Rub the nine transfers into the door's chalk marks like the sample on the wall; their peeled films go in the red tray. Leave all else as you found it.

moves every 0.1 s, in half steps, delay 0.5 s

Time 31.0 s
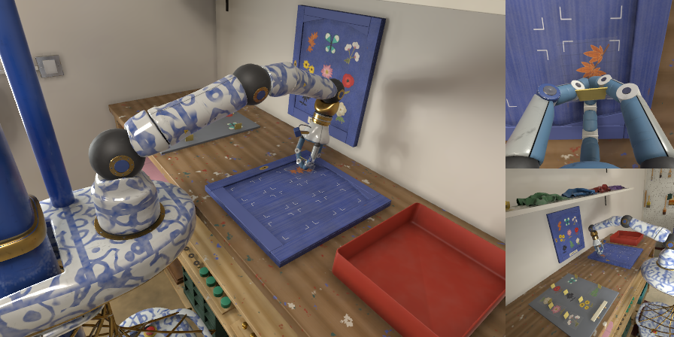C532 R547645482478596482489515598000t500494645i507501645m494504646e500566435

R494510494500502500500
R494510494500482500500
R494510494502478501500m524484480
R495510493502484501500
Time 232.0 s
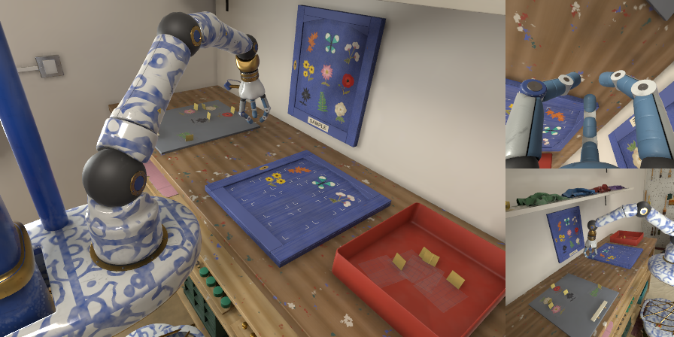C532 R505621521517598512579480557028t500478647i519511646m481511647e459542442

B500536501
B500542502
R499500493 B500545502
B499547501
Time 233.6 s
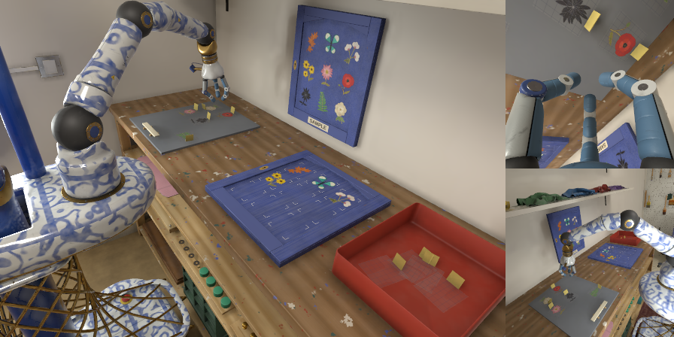C532 R463620576517598512579479558028t500478647i519511646m481511647e422541495

B499538499
B499536502
B500531501
B500525500
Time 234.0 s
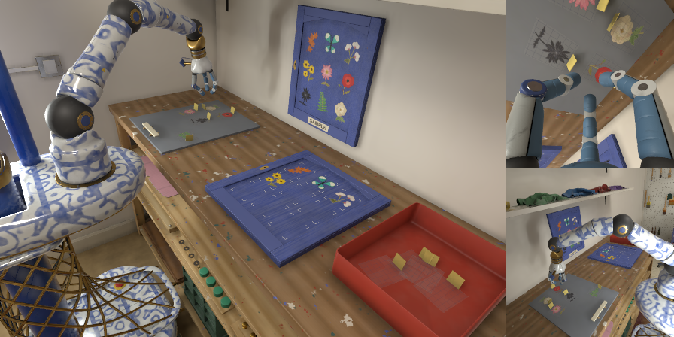C532 R455621593515598513579480558028t500478647i519511646m481511647e409542513

B500521500
B500516501
B500511501
hold
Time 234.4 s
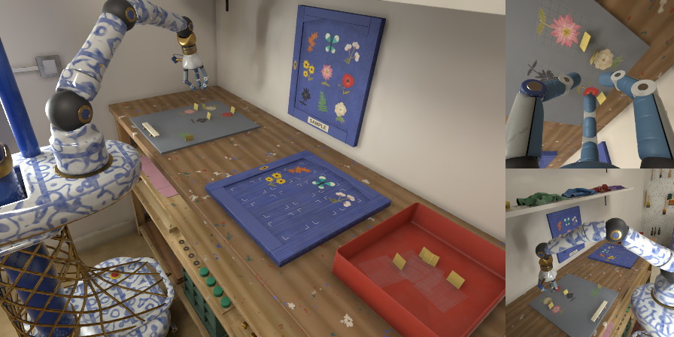C532 R442621605517598512579479558028t500478647i519511646m481511647e398542525

hold
hold
hold
hold
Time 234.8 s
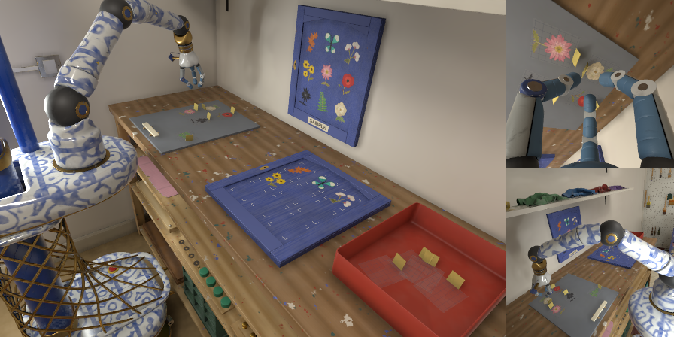C532 R438621611517598512579479558028t500478647i519511646m481511647e393542531

R505528496500496500500
R511558492500492500500t500505498i494497497m506496497
R512574491500490500500t500502500i499499500m502499500
R512572491500492500500t500505498i494497498m506496497
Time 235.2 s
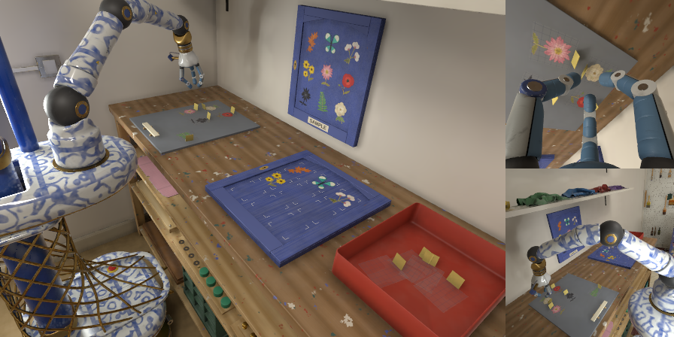C532 R437621611516598512579479558028t500478647i519511646m481511647e393542531

R507564492500494500500t500510496i488493494m512493494
R503556495500496500500t500499501i501501501m498501501
R500546496
R497538496t500493503
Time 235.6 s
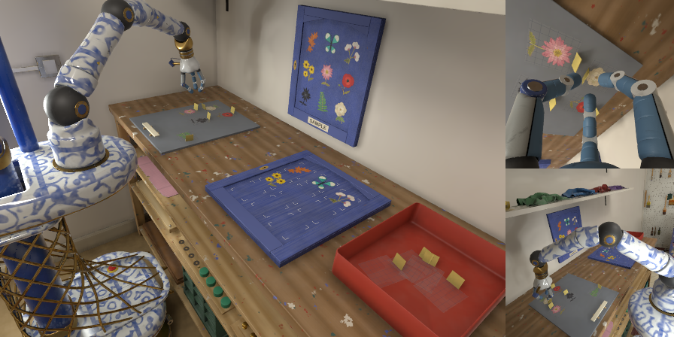C532 R439631610516598513576480562021t500481646i516510645m484509645e395544532

R499522497
R498506499
hold
hold
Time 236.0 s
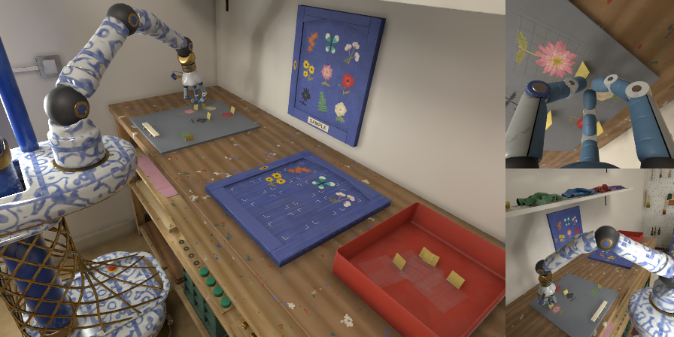C532 R440644608515598513574480564020t500482646i515509645m485509646e397547534

hold
hold
R502498501
R501496503
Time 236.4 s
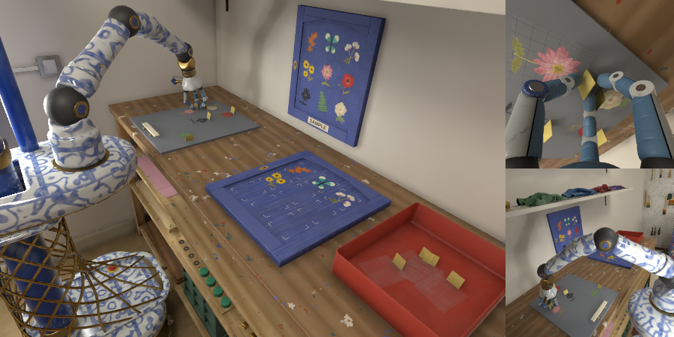C532 R440646608515598513574480564024t500480647i517510646m483510646e397548535

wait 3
R497500496500496500500t500505500i497498500m504498500
R495500493500492500500
Rt500505500i496498500m504498500
R498500499t500505500i496498500m504498500
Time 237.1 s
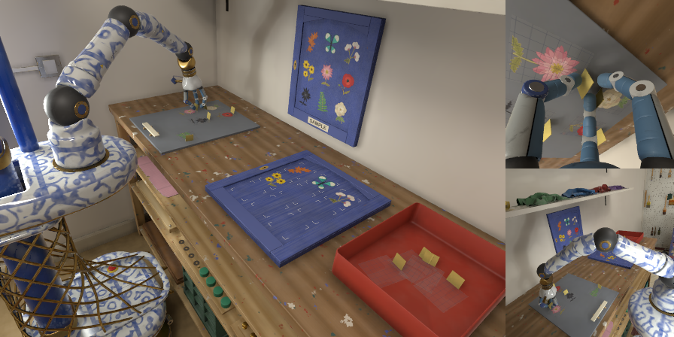C532 R440645609515598513574480564024t500480647i517510646m483510646e397548535

Rt500505500i496498500m504498500
Rt500505500i496497500m504497500
Rt500505500i496497500m504497500
Rt500503500i496497500m504497500
Rt500500499i496497500m505497500
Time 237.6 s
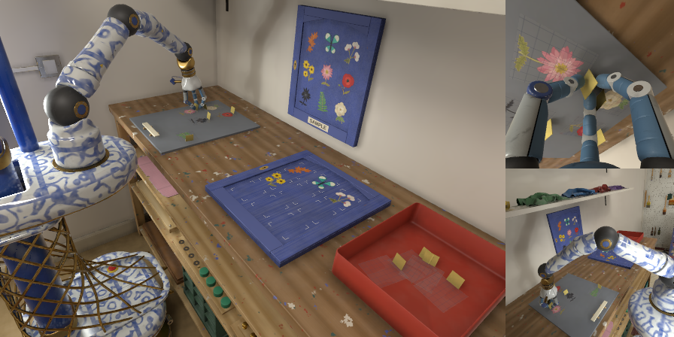C532 R439645608515598514572480567015t500485647i514508646m486508646e397547534

Ri495497499m505496499
R500494500t500500499i495496499m505496499
R500472500t500505498i496497497m504497497
R501448498t500508497i493496495m507496495
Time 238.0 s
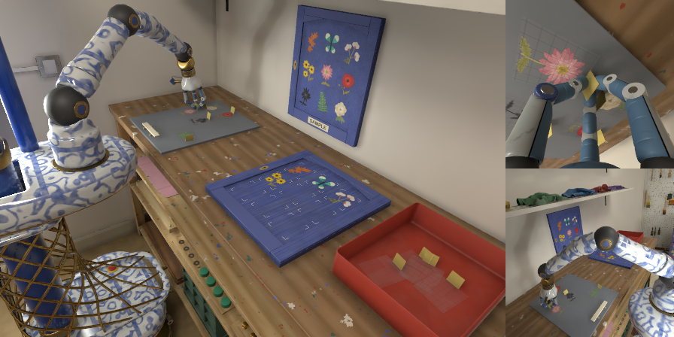C532 R439645608515598514572480567006t500490647i510506647m490506647e397547534

R502434492
R507434483
R521454454500502500500
R535476423500504500500
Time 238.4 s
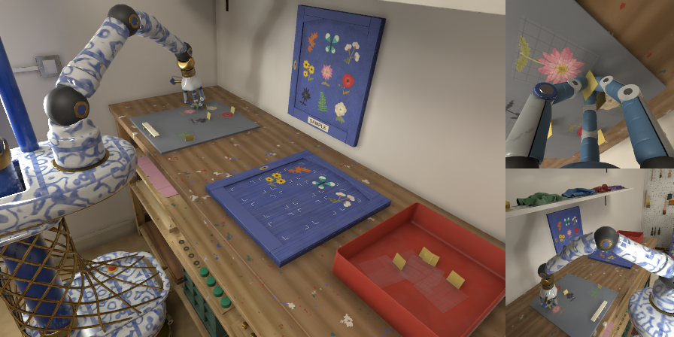C532 R439645608515598514572480567002t500489647i507504647m493504648e397546534

R545490406500506500500
R544494403500506500500
R544498403498506499500
R545498401498506499500
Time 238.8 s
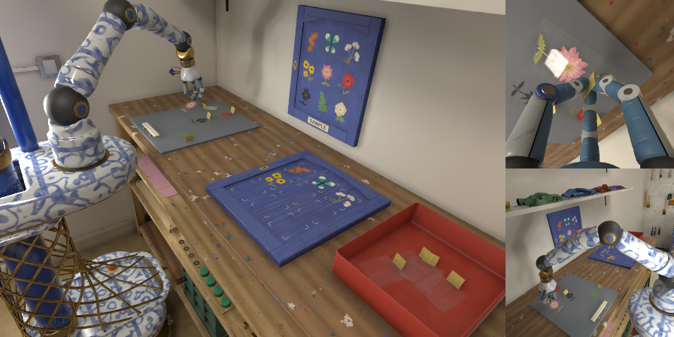C532 R440632605515598514572479567000t500491646i506504646m494504647e396539528

R545498401497506501500
R544496403499506502500
R544498403500506500500
R540498410498506499500
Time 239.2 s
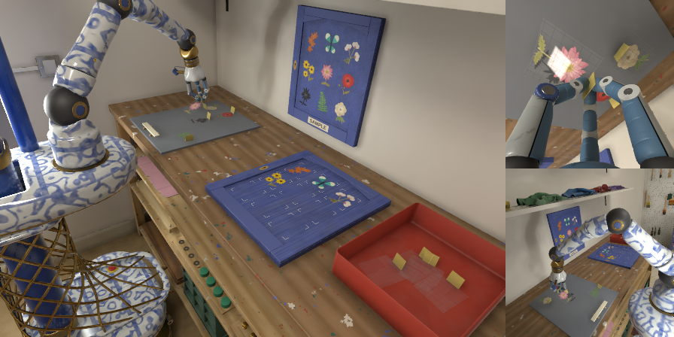C532 R450630584516598514575479563000t500491646i506504646m494504647e398530516

R525498441
hold
hold
hold
